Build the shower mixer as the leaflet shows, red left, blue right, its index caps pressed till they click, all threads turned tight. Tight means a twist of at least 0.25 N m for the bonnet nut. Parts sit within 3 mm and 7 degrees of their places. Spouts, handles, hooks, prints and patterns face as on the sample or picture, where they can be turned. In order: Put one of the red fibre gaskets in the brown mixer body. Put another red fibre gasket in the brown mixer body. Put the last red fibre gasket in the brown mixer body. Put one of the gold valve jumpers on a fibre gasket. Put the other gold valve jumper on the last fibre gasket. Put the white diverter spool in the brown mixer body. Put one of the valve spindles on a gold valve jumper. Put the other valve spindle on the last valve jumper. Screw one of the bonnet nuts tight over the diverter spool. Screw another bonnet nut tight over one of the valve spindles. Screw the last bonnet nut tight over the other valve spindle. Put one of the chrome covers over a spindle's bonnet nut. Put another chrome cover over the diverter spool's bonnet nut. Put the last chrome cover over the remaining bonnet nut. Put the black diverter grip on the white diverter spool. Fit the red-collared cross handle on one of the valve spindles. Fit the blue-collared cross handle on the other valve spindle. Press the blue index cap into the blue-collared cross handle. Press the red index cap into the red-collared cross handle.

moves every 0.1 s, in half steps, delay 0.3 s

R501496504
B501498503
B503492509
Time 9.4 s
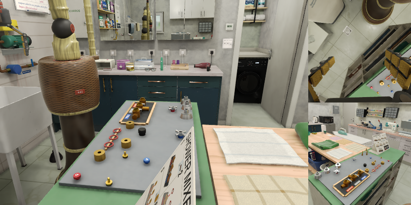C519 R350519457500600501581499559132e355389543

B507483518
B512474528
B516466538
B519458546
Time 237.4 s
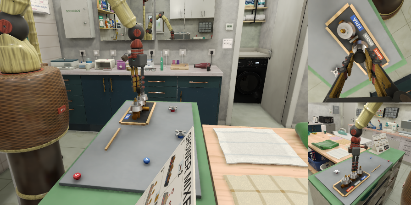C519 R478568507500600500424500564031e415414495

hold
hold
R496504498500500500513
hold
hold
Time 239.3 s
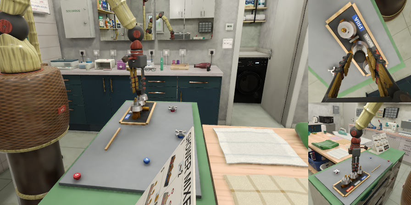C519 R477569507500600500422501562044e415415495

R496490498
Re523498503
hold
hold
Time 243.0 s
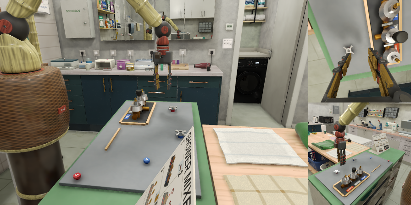C519 R512567509499600500404499528053e432428496

R512562500501496497500
R502546499
R499528498
R497510499
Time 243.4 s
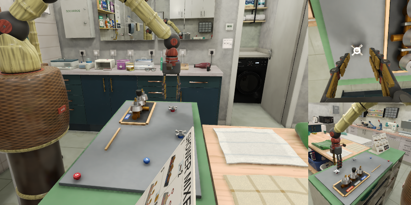C519 R521581509499600500402499517057e441443496

hold
hold
hold
R498504497
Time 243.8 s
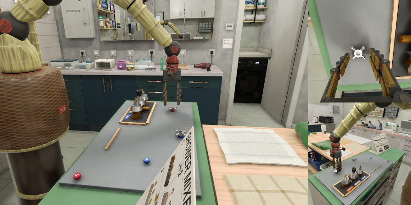C519 R522588510500600500401500517057e443448497

R498512497
R498524497
R499528498500500500471
R499522498
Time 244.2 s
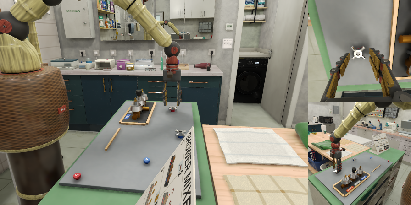C519 R522589509500600500401500517057e443449497

R499512498
hold
R496498498
hold
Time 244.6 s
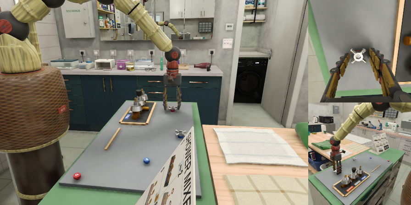C519 R522595509499600500401499517057e445453497

hold
hold
hold
hold
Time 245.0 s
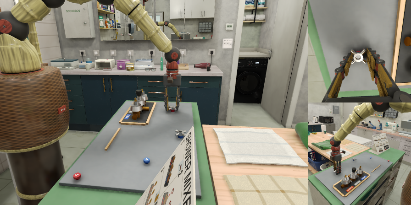C519 R522596509500600500401500517038e445454497

hold
hold
R497486499
R496470500499502498500
